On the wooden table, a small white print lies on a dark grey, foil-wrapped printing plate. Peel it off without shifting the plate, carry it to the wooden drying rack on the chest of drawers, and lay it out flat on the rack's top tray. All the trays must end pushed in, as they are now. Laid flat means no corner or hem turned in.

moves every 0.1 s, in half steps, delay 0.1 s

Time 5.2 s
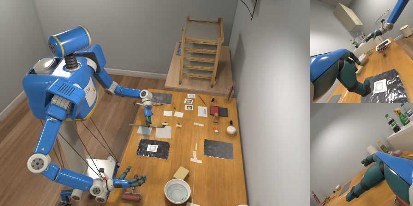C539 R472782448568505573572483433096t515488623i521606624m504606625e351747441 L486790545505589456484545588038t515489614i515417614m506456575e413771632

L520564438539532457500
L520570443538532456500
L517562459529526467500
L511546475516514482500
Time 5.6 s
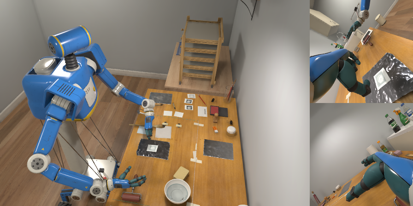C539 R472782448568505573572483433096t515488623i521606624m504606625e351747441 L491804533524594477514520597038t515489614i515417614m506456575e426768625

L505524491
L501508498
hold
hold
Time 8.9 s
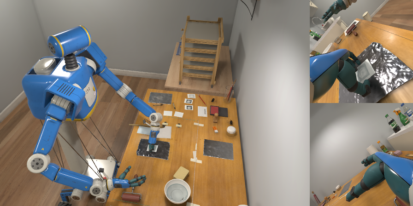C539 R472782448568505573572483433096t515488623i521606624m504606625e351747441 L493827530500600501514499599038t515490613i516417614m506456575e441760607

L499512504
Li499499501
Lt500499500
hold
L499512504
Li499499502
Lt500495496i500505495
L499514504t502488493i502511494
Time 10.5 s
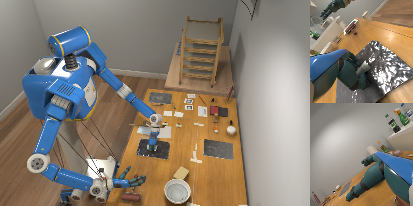C539 R472782448568505573572483433096t515488623i521606624m504606625e351747441 L493830530500600501514499599010t516471604i518435604m506456571e441760606

Li500503501m500500497
L498512506t501499501i500501502m500500497
Lm500500497
Lt501501502i500499503m500500497
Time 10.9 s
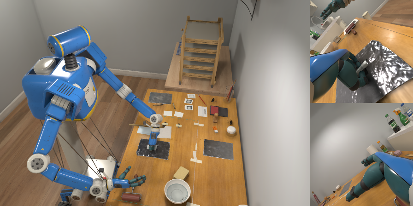C539 R472782448568505573572483433096t515488623i521606624m504606625e351747441 L493830530500600501514499599004t517467603i519439604m506456567e441760606

Li499499503m500499498
Lt500502502m500499500
Lm500500502
Li499498503m500501503
Lm500501504
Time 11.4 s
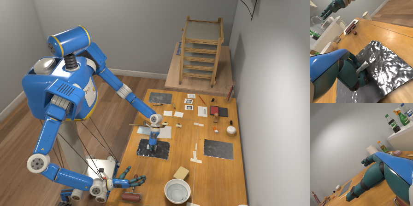C539 R472782448568505573572483433096t515488623i521606624m504606625e351747441 L493830530500600500514500599004t517467604i518439604m506456566e441760606

Lt500502502
L496510507t500501502i499499503
L496508507
L498504506m500499499
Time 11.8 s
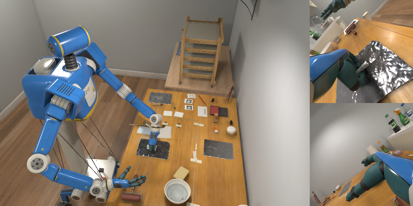C539 R472782448568505573572483433096t515488623i521606624m504606625e351747441 L493830530500600500514500599004t517467604i518439605m506457570e441760606

L498500506t501500501
L498494506i500500502
L498486506
L497474503t500501501i500500501
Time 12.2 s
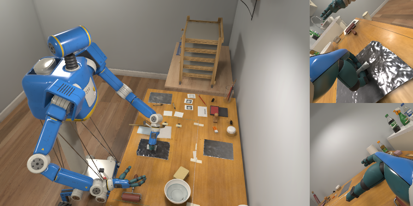C539 R472782448568505573572483433096t515488623i521606624m504606625e351747441 L493829530500600501514499599005t518467606i518439607m506456569e441760606

L497464503m500501502
L499444504498494499500t499500500m500501503
L499416507495484496500
L499392510494476495500t500499500m500500502
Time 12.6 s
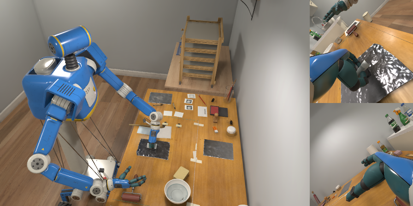C539 R472782448568505573572483433096t515488623i521606624m504606625e351747441 L493823531500600501513499599005t518468606i518439608m506457570e441760610

L498380514495472493500
L500380518495472493500m500500502
L500384521494472495500
L503386527494472495500
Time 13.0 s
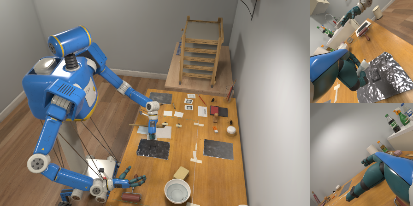C539 R472782448568505573572483433096t515488623i521606624m504606625e351747441 L493802533505600498496502600004t518467606i518439608m506457572e439761619

L502386531494472495500
L504386535492472493500
L503388539492472493500
L505388544494472495500e507490517
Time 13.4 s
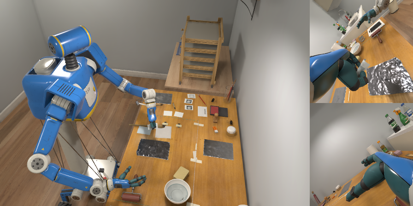C539 R472782448568505573572483433096t515488623i521606624m504606625e351747441 L494780538509599495478507597004t518467606i518439608m506457573e439760626

L506390548495472493500
L506392551494472495500
L505396555495470493500
L507398559494470495500
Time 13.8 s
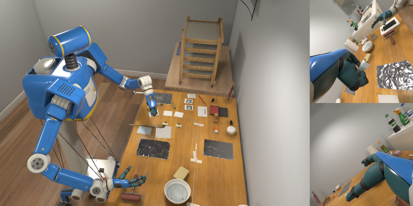C539 R472782448568505573572483433096t515488623i521606624m504606625e351747441 L496759547515599493460512591004t518467606i518439608m506457573e441757630

L507398562495472493500
L510400564494472495500
L509402566495472493500
L509406569494472495500e526468512
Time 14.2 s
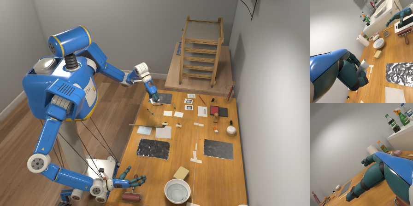C539 R472782448568505573572483433096t515488623i521606624m504606625e351747441 L497740558520598493444518581004t518467606i518439608m506457573e445752634

L508406573495472493500e526466512
L510408577494470495500e526460522
L510410577495470493500e525436553
L510412580495472493500e518418579
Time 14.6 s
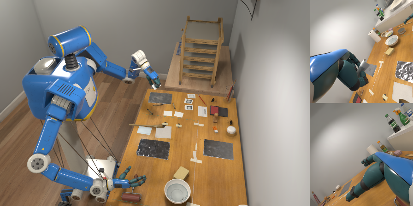C539 R472782448568505573572483433096t515488623i521606624m504606625e351747441 L500722571525597493430523568004t518467606i518439608m506457573e449746637

L510414583495472493500e510410586
L510424574494476495500e501424572
L507446553495482496500e499450544
L504470530497490497500
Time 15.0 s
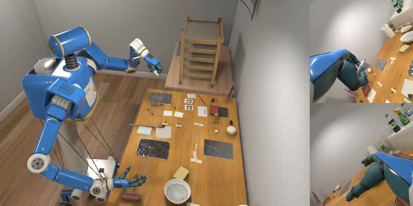C539 R472782448568505573572483433096t515488623i521606624m504606625e351747441 L502706586530595495420528553004t518467606i518439608m506457573e452730652

L501486511
L499496504500498500500
hold
hold
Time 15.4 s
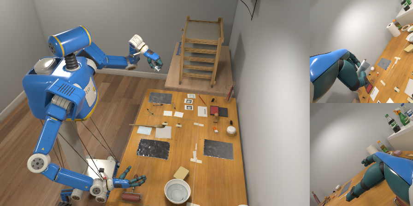C539 R472782448568505573572483433096t515488623i521606624m504606625e351747441 L503702590531595495418530549004t518467606i518439608m506457573e451727654

hold
hold
L499498502 B500501500
B500505500
B500511499
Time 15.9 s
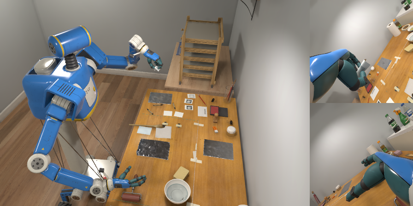C539 R472782448568505573572483433096t515488623i521606624m504606625e351747441 L503703590531595495418529549004t518467606i518439608m506457573e451727655

B500518499
B501524498
B501530498
B501536498
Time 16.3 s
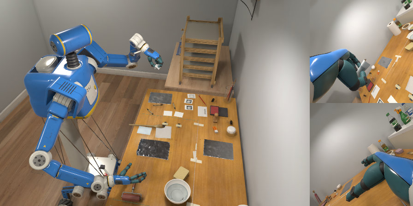C539 R473782455569505572572483433096t515488623i521606624m504606625e351747448 L504702597531595495418529549004t518467606i518439608m506457573e452728661

B500542498
B501546497
B501552496
B501556496
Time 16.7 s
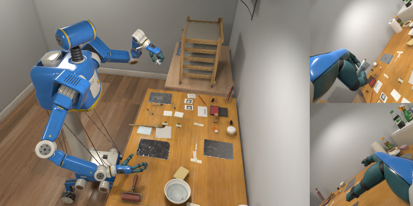C539 R474782472569505572572483432096t515488623i521606624m504606625e352747464 L506702614531595495418530550004t518467606i518439608m506457573e454728677

B501561496
B501564496
B501567496
B501571496
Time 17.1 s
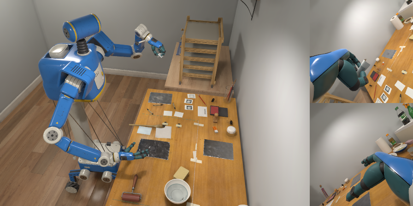C539 R476782496570505571571483431096t515488623i521606624m504606625e354747489 L509703637531595495419529551004t518467606i518439608m506457573e458728700

B501573495
B502575495
B502577495
B502577495
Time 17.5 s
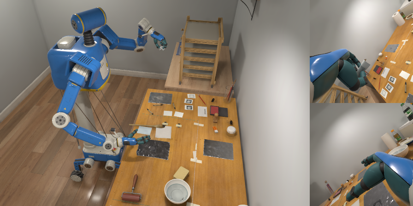C539 R478782525571505570570483431096t515488623i521606624m504606625e356747518 L514702666531595494420530552004t518467606i518439608m506457573e464728728

B501578495
B501578495
B501579495
B502578495
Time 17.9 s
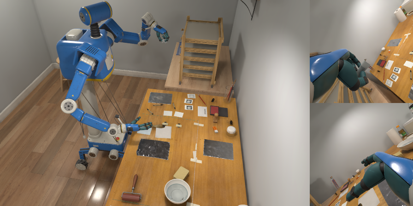C539 R481782555572505569569483430096t515488623i521606624m504606625e359747550 L519703695531595494420530553004t518467606i518439608m506457573e470727758

B502575496
B501573496
B501571496
B501568495
